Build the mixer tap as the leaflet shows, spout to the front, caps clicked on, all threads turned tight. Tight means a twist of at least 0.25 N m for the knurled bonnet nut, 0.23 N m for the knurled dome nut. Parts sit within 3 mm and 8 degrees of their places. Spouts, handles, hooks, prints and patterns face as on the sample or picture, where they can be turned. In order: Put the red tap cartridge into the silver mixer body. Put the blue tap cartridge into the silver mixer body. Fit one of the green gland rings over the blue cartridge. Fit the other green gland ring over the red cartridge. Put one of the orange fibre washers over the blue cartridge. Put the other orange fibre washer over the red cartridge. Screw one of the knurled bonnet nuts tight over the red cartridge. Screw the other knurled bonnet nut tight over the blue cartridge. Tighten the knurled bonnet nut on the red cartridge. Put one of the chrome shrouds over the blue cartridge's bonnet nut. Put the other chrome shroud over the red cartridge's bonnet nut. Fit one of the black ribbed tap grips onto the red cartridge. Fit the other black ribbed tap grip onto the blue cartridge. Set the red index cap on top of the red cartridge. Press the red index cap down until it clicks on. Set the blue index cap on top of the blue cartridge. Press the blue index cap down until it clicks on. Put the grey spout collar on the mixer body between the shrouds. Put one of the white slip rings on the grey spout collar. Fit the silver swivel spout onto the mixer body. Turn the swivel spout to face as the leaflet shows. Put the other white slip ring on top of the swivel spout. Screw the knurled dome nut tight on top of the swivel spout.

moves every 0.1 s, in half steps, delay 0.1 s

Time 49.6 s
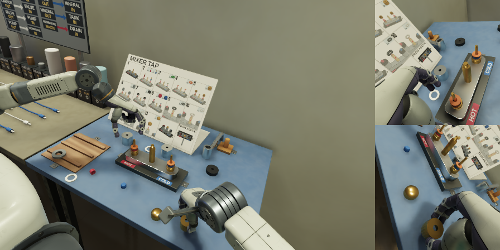C532 R516630338500600499471501596029t515525624i524570625m507568625r490543556l478541551e570580247 L459614409512596475409500458059t515489624i524415626m506414625r490460566l479461559e355590388

R441446579500480500500e508534627 L415482570518500509500t500492500i500501500m500501500r500500499l500500499
R436448584500480500500i499494499m499494498e499532636 L415482570518500509500t500501500m500501500r500501500l500501500
R432448589500480500500e489522644 L417482569520500509500t500498500i500505500m500505500r500500499l500500499
R432450589502480500500e480510640 L417486569520500509500t500494499i500506499m500506499r500500498l500500498
R431452591502478500500e471500635 L418488567518500509500t500501500i500504500m500504500r500500501l500500501
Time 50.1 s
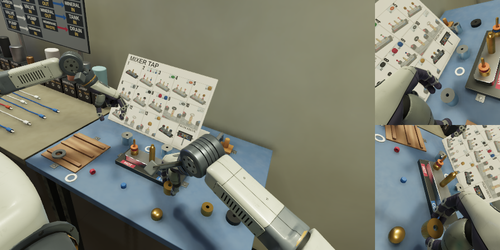C532 R501618359500600500455501590029t515525624i524570625m506568625r490543556l478541551e569586280 L438610426505599490409500458051t515484624i524418625m506418625r490460565l479461558e344585384

R431454591500478500500 L426488562516500507500l500500501
R431456591500480500500 L442492549513500506500
R431458591502480502500 L458500536509500505500
R431460591502480502500 L475504521
R429460594502478502500 L489502508502500502500
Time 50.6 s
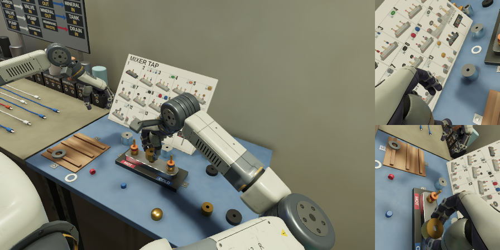C532 R484607381500600500440500580029t515525624i524570625m506568625r490543556l478541551e557584309 L424609437500600499409500458051t515486624i524420626m506420625r490460566l478461559e339583381

R433466591500480500500
R436472586502480500500 L500500500
R447486570502486500500
R462502551502490500500
R479508528
